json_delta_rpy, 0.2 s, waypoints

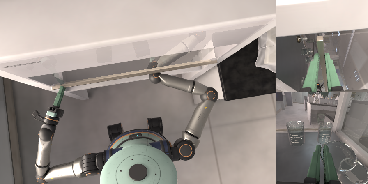R 638 -223 141, 92 -30 -26, -31 -95 2, 6. L 437 306 264, 89 -46 0, 0 0 100, 14. Camera 247 -32 1431, 10 -2 -100, -16 -99 0

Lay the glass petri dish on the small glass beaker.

{"right": {"position": {"x": -22.6, "y": -51.1, "z": -8.0}, "rotation": {"roll": 2.3, "pitch": 1.6, "yaw": -12.0}, "grip": 0.00}, "left": {"position": {"x": -1.8, "y": 0.2, "z": 0.7}, "rotation": {"roll": -0.7, "pitch": -0.6, "yaw": -0.2}, "grip": 0.00}}
